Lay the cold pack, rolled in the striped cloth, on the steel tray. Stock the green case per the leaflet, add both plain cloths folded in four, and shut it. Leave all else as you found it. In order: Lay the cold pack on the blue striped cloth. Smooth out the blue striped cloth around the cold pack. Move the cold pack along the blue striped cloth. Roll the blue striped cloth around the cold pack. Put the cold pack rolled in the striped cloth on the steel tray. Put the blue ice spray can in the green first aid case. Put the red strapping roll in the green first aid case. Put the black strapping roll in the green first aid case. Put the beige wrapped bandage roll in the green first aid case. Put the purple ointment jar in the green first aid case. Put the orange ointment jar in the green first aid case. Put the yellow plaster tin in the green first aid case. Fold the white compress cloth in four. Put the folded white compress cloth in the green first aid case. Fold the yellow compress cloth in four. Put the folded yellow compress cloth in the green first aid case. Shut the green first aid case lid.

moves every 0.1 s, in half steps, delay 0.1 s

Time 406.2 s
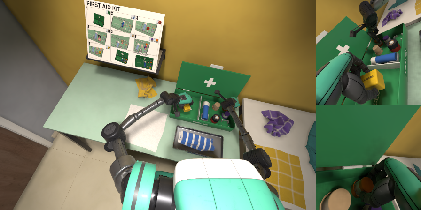C560 R639741389511599508582486556019t515523624i515569625m506545562r490543556l478542551e630692286 L558720374524596510410526466024t516482624i515430625m506455562r490457556l478458551e456685313

R500508500
R500508500499500498500t500515497
hold
R500500500500500500500
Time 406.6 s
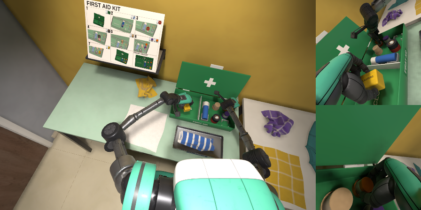C560 R639742389512599508582486556019t515523624i515569625m506545562r490543556l478542551e630692287 L558720374525596510410526466024t516482624i515430625m506455562r490457556l478458551e456685313

hold
hold
R499500498
hold
hold
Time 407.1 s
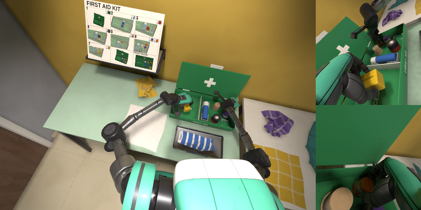C560 R639742389512599508582486556019t515523624i515569625m506545562r490543556l478542551e630692287 L558720374524596510410526466024t516482624i515430625m506455562r490457556l478458551e456685313

Rt501514497i502485496
Rt501506499i501493499
R500498500t500499500i500501500
hold
Rt500498500i500501500
Rt500498500i500502500
Rt500496500i500504500
Rt500496500i500505500m500499505r500498504l500498504
Rm500499506r500499504l500499503 Lt499484497
